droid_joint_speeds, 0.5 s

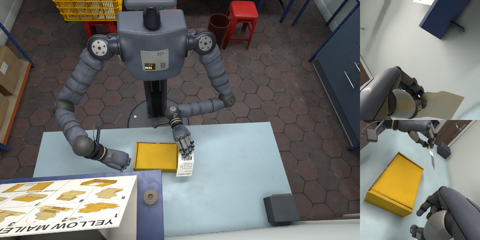R joints 42 42 -31 101 81 -86 -36, 513 -192 141, 0 0 -100, 29 96 0, 10, tips 15 29 124, 15 64 125, 6 44 74, -10 40 66, -22 39 60. L joints 34 28 -77 118 -61 -89 73, 523 87 166, 86 25 -44, -47 7 -88, 0, tips 15 -43 124, 20 -55 126, 4 -52 125, -12 -47 121, -28 -50 109. Torso joints 689. Base. Camera 799 -30 1071, -44 12 -89, 15 99 6

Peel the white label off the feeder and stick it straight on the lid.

[0.00, 0.00, 0.00, 0.00, 0.00, 0.00, 0.00, 0.90, 0.000, 0.000, 0.000, 0.000, 0.000, 0.000, 0.000, 0.000, 0.000, 0.000, 0.000, 0.000, 0.000, 0.000, 0.000, -0.07, -0.53, -0.18, -0.20, -0.22, -0.22, -0.21, 1.00, -0.002, 0.002, 0.001, 0.000, 0.000, 0.000, 0.000, 0.000, 0.000, 0.000, 0.000, 0.000, 0.000, 0.000, 0.000, 0.002, 0.000, 0.000, 0.000]
